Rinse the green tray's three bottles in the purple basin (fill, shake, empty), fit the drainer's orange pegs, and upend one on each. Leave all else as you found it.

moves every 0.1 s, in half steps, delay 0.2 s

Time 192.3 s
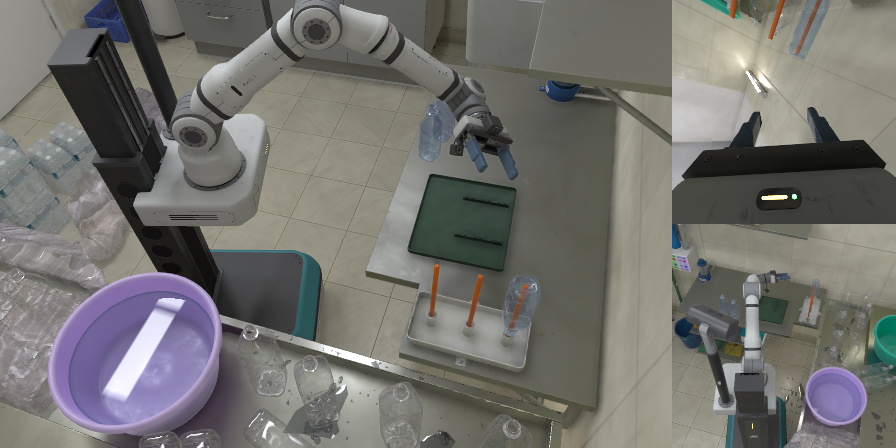C551 R560697446517501402580559515066e473643503

R475474629479478570500
R476482631475478571500
R475488633473476572500
R475494633469476571500
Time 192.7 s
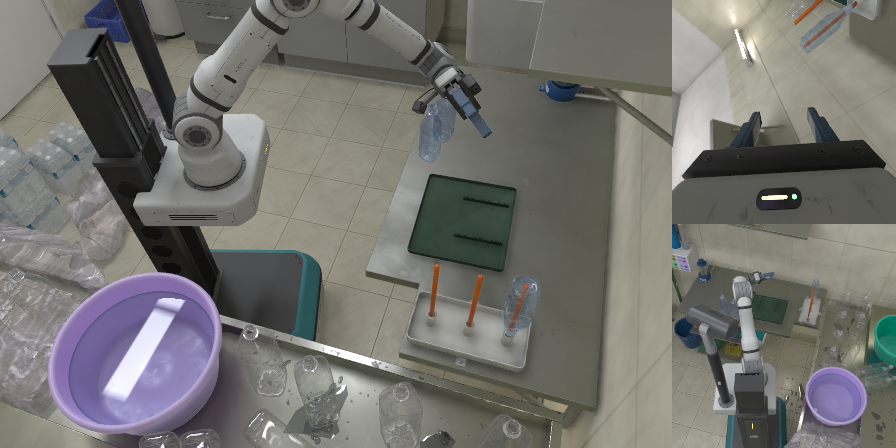C551 R555692470531500405544588514066e465635512

R475500633466476570500
R477510632464476569500
R475518633461476566500
R476526631457476563500
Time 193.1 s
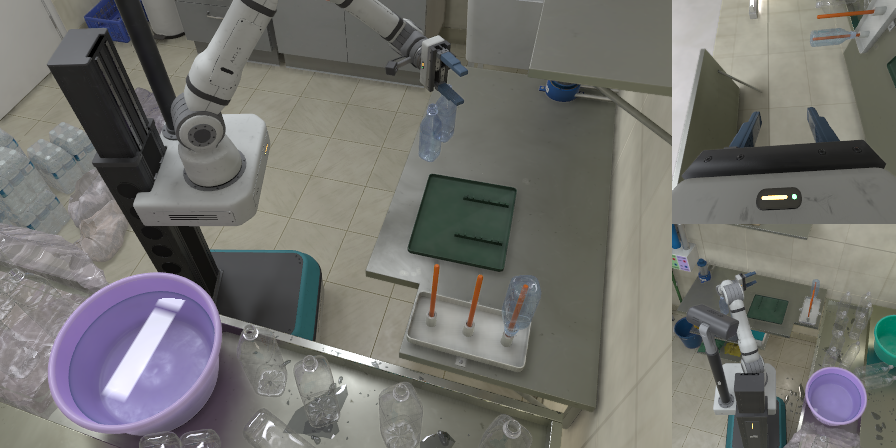C551 R549691502550500413486599492066e455629526

R478534630455476562500
R479544627453476558500
R480554623452478554500
R481566616451480552500
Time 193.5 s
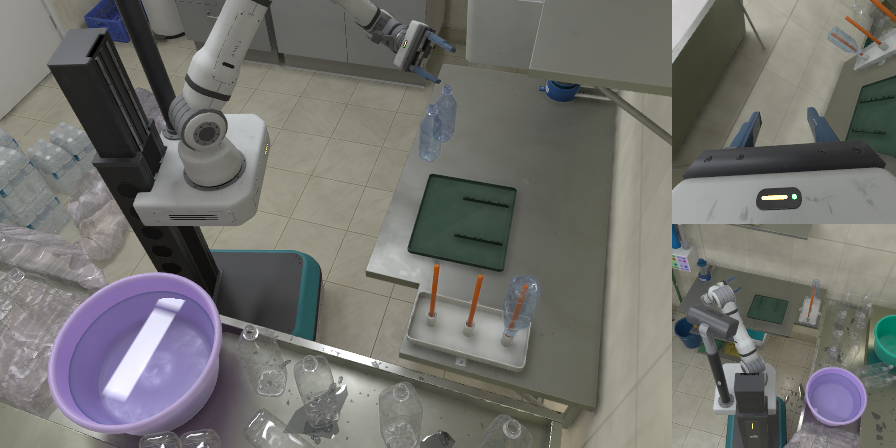C551 R544698529565499424450575457066e451632539

R485580608452482548500
R489594596453484545500
R494606581455486540500
R500616562463490533500
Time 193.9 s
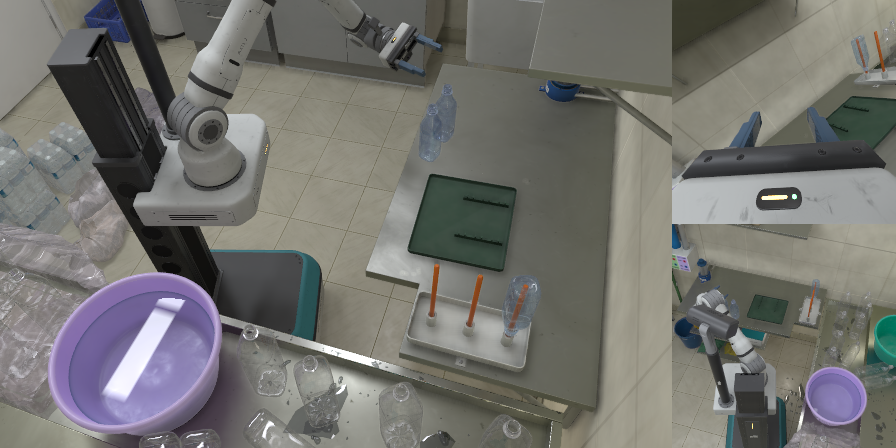C551 R540715553575499434438533429066e453642553

R503622544471494526500
R508618522481498518500
R510604509489500511500
R508574499496500506500
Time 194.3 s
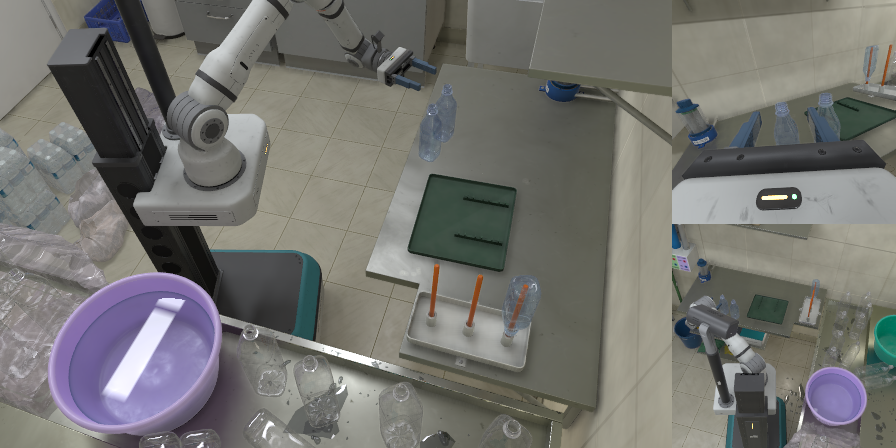C551 R541740563578499437437504422066e460661565

R506544498499500503500
R503518497499500503500
hold
R500500500
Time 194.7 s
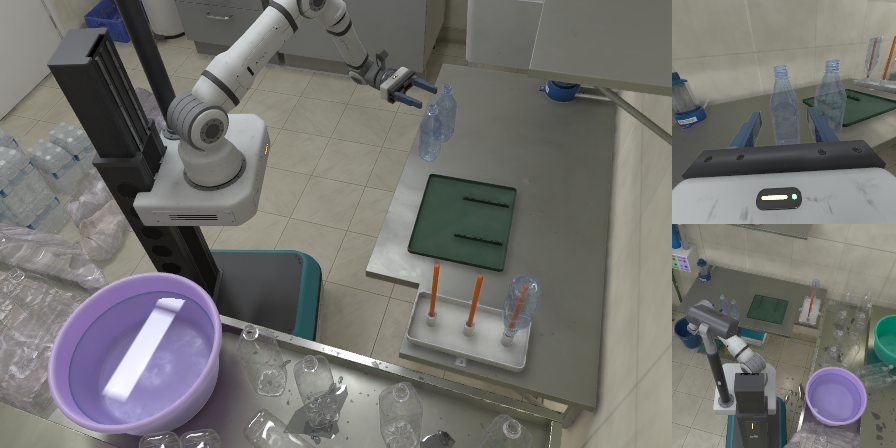C551 R542751563578500437437500422066e464669568

hold
R502500499502500499496
R509502490
R521504482
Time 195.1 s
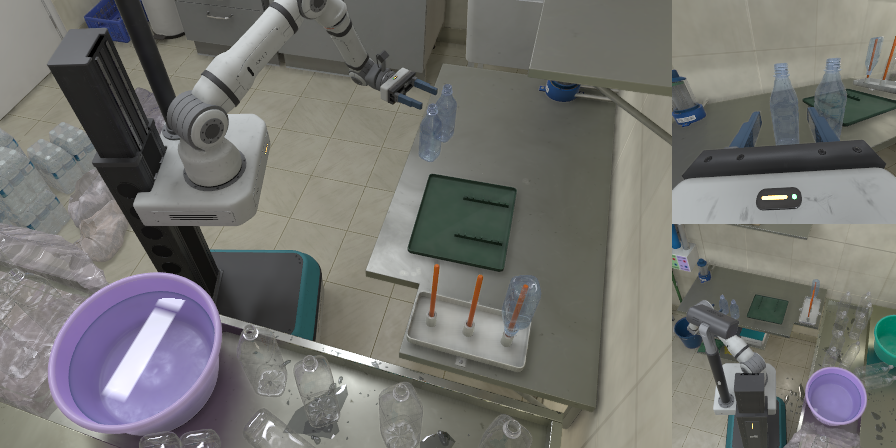C551 R542751562578500437437500422066e464670568

R536508470500502500500
R546510462
R550510458500502500500
R549508460500502500500
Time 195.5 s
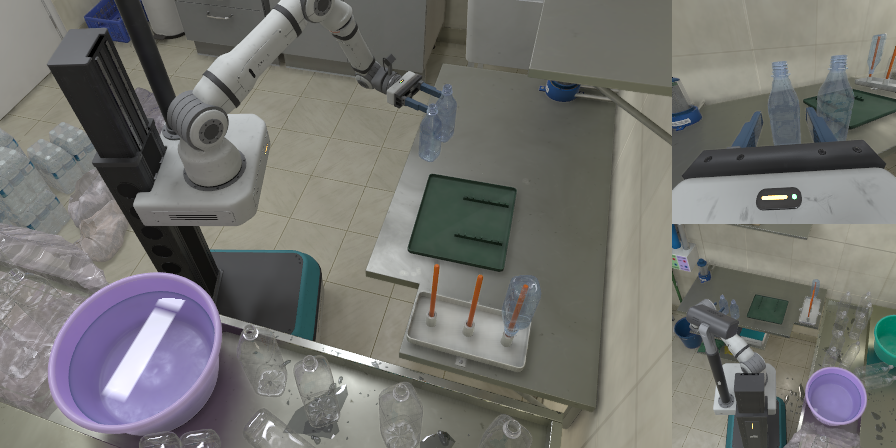C551 R549753557577500436436500423062e469672564

R539508466
R527506475500500500496
R515502488
hold
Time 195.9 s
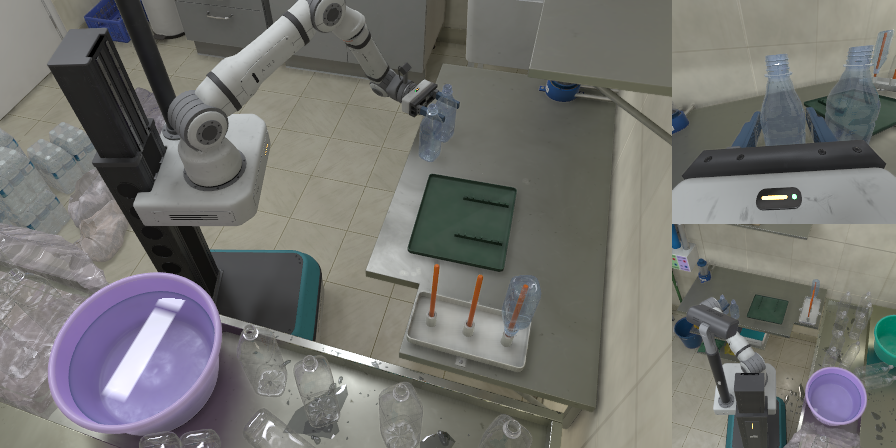C551 R557755549576500435435500424062e474674559

hold
R498500501500500500496
hold
R500500500500500500496
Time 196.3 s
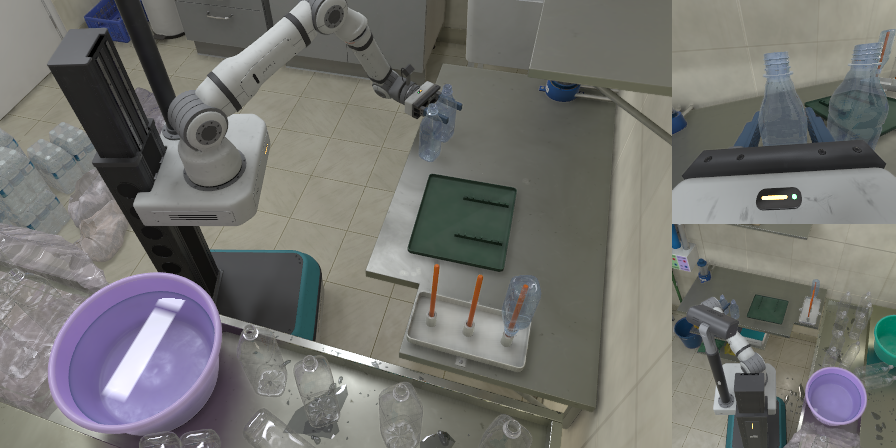C551 R558755549576500435435500424055e474675559

hold
R500498500500500500496
hold
R500500500500500500496
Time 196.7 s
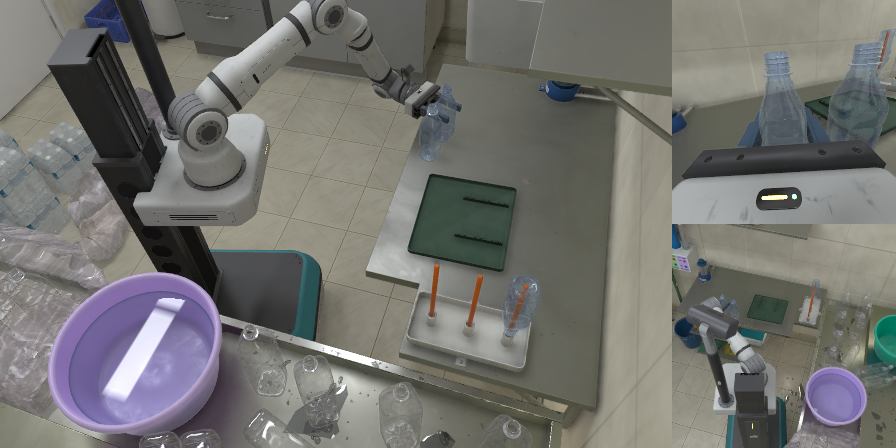C551 R558755549576500435435500424050e474675559

R500500500
hold
R500500500500500500506
hold
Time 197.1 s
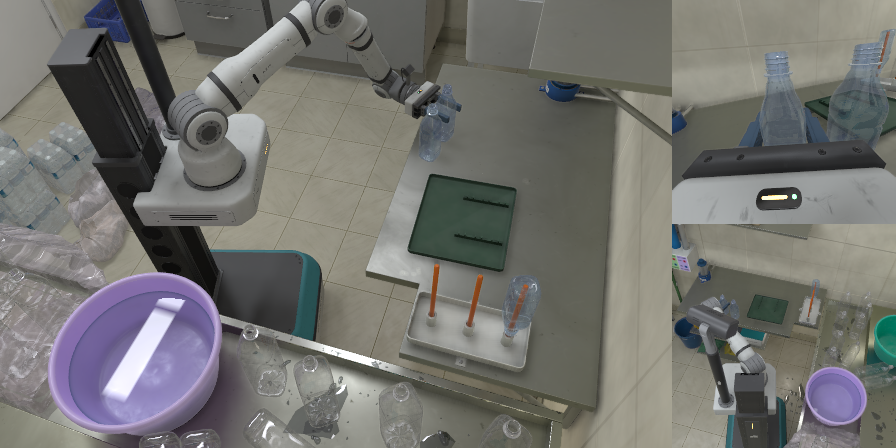C551 R558755549576500435435500424049e474675559

R500496500
R500484500
R499466498
R499438496
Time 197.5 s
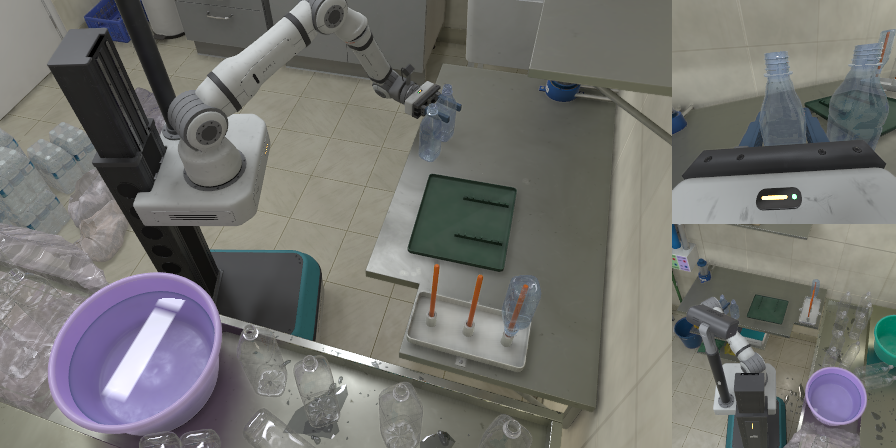C551 R558754549576500435435500424049e474675559

R497412493
R498388477503502497500
R499378458509504490500
R499380434524510474500
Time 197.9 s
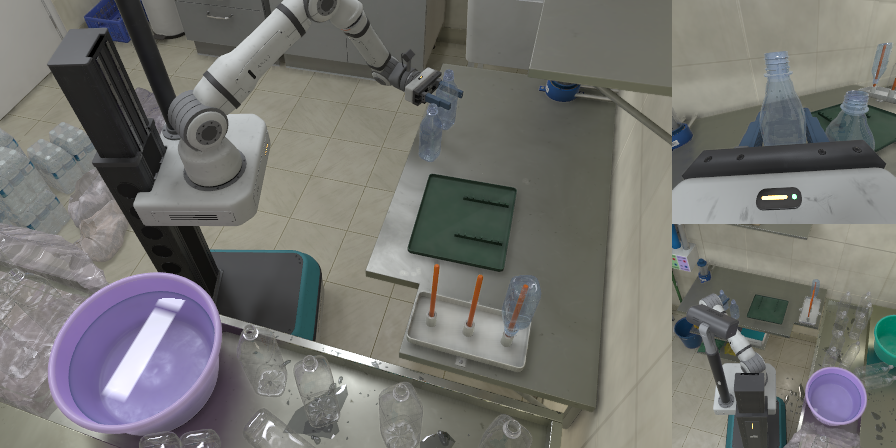C551 R558740548576500436436500424049e471665556

R498388415540514459500
R497402401549518448500
R495414389553522442500
R496426380554522437500
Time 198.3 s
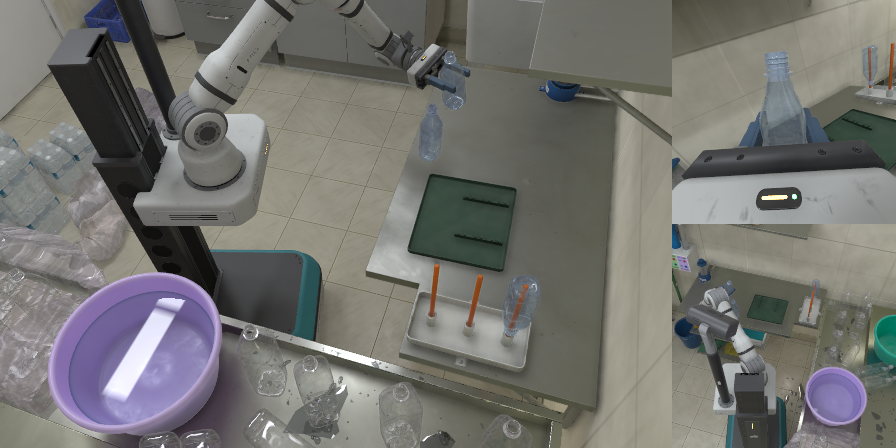C551 R558715533571499430434531432049e465646545

R496434374552524434500
R494444370552526427500
R494452370550526422500
R492458369547526419500
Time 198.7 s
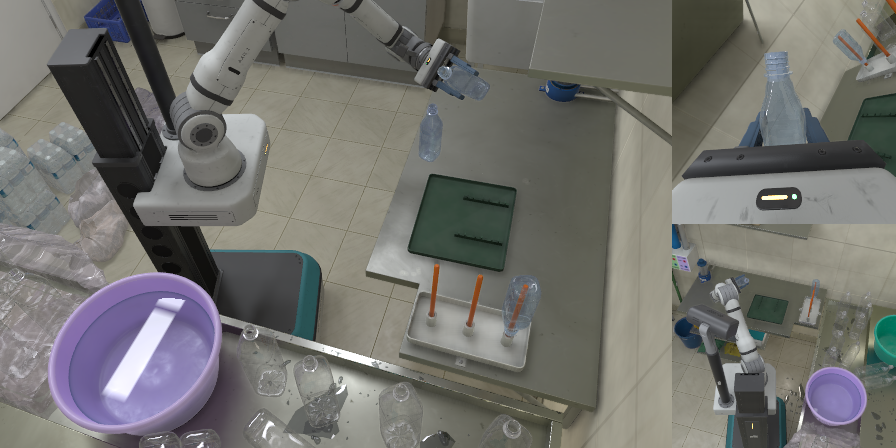C551 R557699503556498417457585469049e461635528

R492466369542526418500
R492472369540526417500
R492478369534526415500
R490482365529526412500
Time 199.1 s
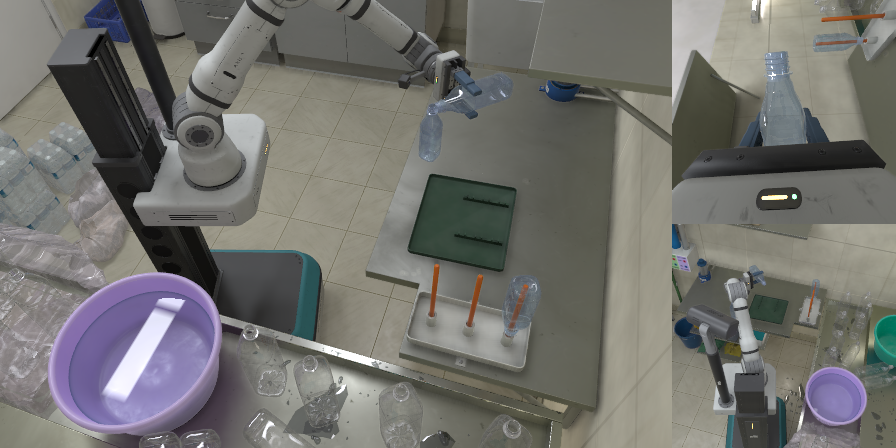C551 R556691475537498407513599503049e462633516

R490488363525528412500
R490492363520528411500
R490498363515526413500
R490506363510526417500
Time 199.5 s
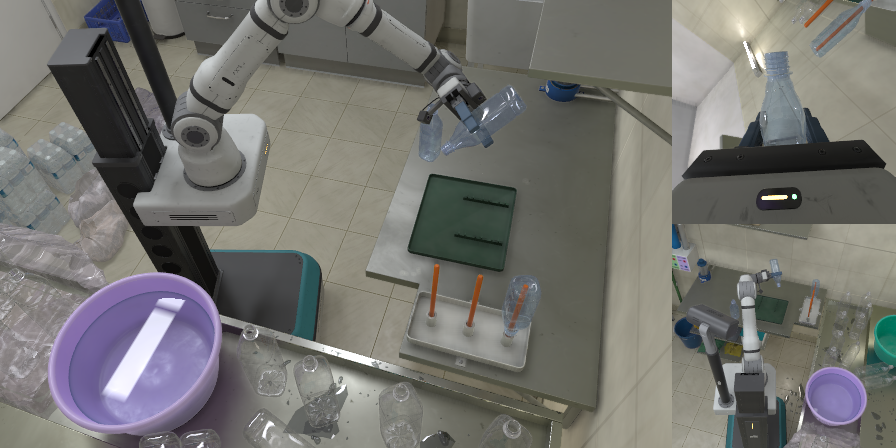C551 R553688446516499401571569511049e467636504

R490514363506526423500
R488522364501524429500
R487528368499524439500
R488538383498520460500
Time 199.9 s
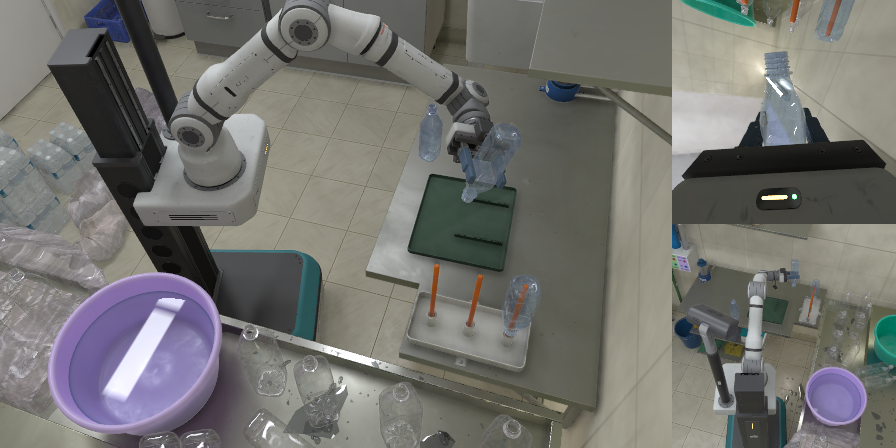C551 R551691417496499400598518496049e473644489

R489544402498516484500
R490538433499510496500
R492526462500506500500
R496512484
